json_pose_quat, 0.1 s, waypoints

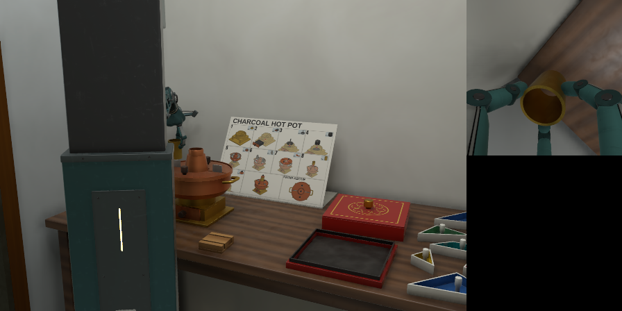R 760 -82 145, 26 -3 -97, -91 33 -26, 53, tips 0 -34 152, 30 17 152, -30 17 152. Base. Camera -1178 -171 542, 97 -8 -23, -8 -100 0
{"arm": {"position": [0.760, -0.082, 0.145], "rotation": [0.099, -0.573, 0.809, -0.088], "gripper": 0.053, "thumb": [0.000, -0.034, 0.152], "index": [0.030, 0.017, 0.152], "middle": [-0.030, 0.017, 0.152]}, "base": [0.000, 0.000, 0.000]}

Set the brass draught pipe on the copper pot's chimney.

{"arm": {"position": [0.760, -0.082, 0.185], "gripper": 0.038, "thumb": [0.000, -0.018, 0.146], "index": [0.011, 0.006, 0.144], "middle": [-0.009, 0.005, 0.143]}}
